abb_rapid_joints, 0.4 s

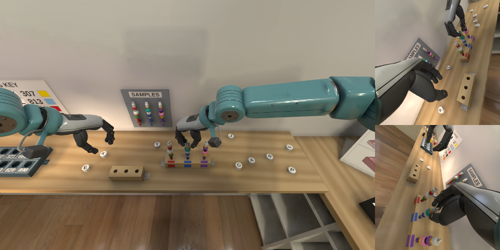R joints 100 28 -106 107 75 -42 25, 450 -3 142, 0 -1 -100, 47 88 -1, 17, tips 15 31 124, 24 63 125, 6 63 125. L joints 104 80 -101 131 78 -52 19, 410 264 188, 0 0 -100, -82 58 0, 30, tips 15 -24 125, 24 -69 125, 6 -69 125. Torso joints 349. Base. Head 0 45. Camera 135 0 548, 71 0 -71, 0 -100 0
T_ROB_R: MoveAbsJ [100.3,28.3,-105.5,107.3,75.3,-41.9,24.7], vmax, fine, tool0;
T_ROB_R: g_MoveTo 17.1;
T_ROB_R: Set_thumb [15.1,30.9,124.0];
T_ROB_R: Set_index [23.8,62.8,125.1];
T_ROB_R: Set_middle [6.1,63.2,125.3];
T_ROB_L: MoveAbsJ [104.4,80.0,-101.0,130.6,78.1,-52.0,19.4], vmax, fine, tool0;
T_ROB_L: g_MoveTo 30.3;
T_ROB_L: Set_thumb [15.3,-24.1,124.7];
T_ROB_L: Set_index [23.7,-69.4,125.3];
T_ROB_L: Set_middle [6.0,-69.4,125.3];
Set_torso [349.2];
Set_base [0.0,0.0,0.0];
Set_head [0.0,45.0];

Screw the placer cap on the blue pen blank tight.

T_ROB_R: MoveAbsJ [92.3,25.6,-95.1,91.3,108.0,-52.6,-36.9], vmax, fine, tool0;
T_ROB_R: g_MoveTo 17.9;
T_ROB_R: Set_thumb [15.2,30.8,124.0];
T_ROB_R: Set_index [23.8,62.1,125.1];
T_ROB_R: Set_middle [6.0,63.3,125.3];
T_ROB_L: MoveAbsJ [104.3,80.0,-101.1,130.6,78.1,-51.9,19.4], vmax, fine, tool0;
T_ROB_L: g_MoveTo 30.5;
T_ROB_L: Set_thumb [15.6,-23.9,124.7];
T_ROB_L: Set_index [23.7,-68.8,125.3];
T_ROB_L: Set_middle [6.0,-69.5,125.3];
Set_base [-0.1,0.0,0.0];
